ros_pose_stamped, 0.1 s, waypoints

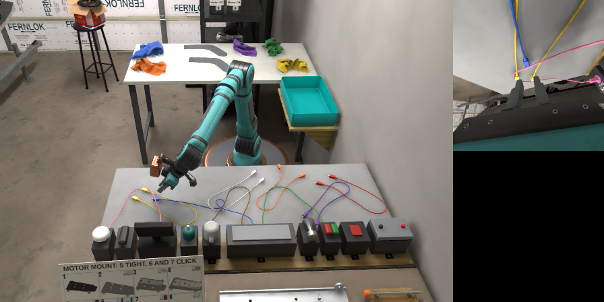R 753 -355 86, 0 -59 -81, 100 1 0, 22. Camera 1807 1 1209, -76 -6 -65, -9 100 1
pose: {position: {x: 0.7528, y: -0.3555, z: 0.0857}, orientation: {x: 0.670, y: 0.674, z: -0.219, w: 0.221}}
gripper: {position: 0.0221}

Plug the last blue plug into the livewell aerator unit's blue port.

pose: {position: {x: 0.7512, y: -0.3568, z: 0.0392}, orientation: {x: 0.673, y: 0.671, z: -0.221, w: 0.221}}
